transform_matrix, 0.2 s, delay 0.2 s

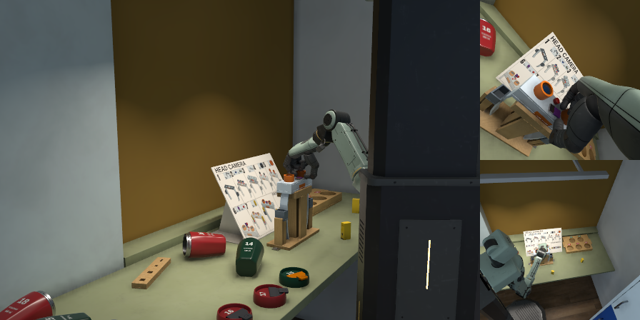R 503 216 1004, 30 -5 -95, 51 85 12, 13, tips 22 34 128, 23 80 131, 7 52 90, -13 48 80. Base. Camera -1144 350 1327, 99 5 -16, 5 -100 -1
matrix: -0.802 0.514 0.304 0.503 0.525 0.849 -0.050 0.216 -0.284 0.119 -0.951 1.004; gripper: 0.013; thumb: 0.022 0.034 0.128; index: 0.023 0.080 0.131; middle: 0.007 0.052 0.090; ring: -0.013 0.048 0.080
base: 0.000 0.000 0.000

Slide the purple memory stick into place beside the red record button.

matrix: -0.802 0.514 0.305 0.503 0.526 0.849 -0.050 0.216 -0.285 0.120 -0.951 0.998; gripper: 0.012; thumb: 0.022 0.035 0.128; index: 0.023 0.077 0.131; middle: 0.007 0.053 0.090; ring: -0.014 0.048 0.080
